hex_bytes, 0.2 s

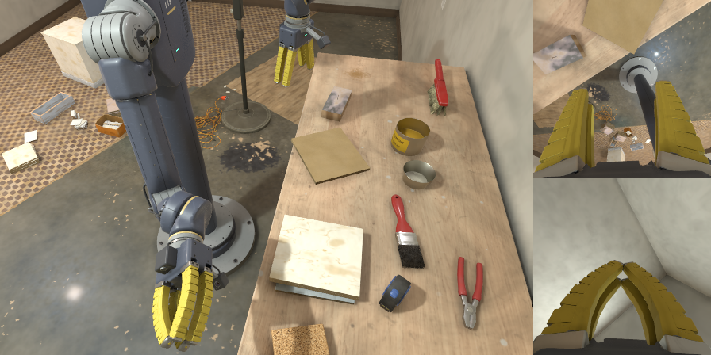R -134 523 139, 12 -6 -99, 75 -65 14, 0. L 75 545 885, 0 100 -1, -63 0 -78, 97. Camera 1640, -1 75 66, 100 1 0

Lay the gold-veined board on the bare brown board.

88A8117F669C7AD6E5FFF86A8568387C882E79C7AA
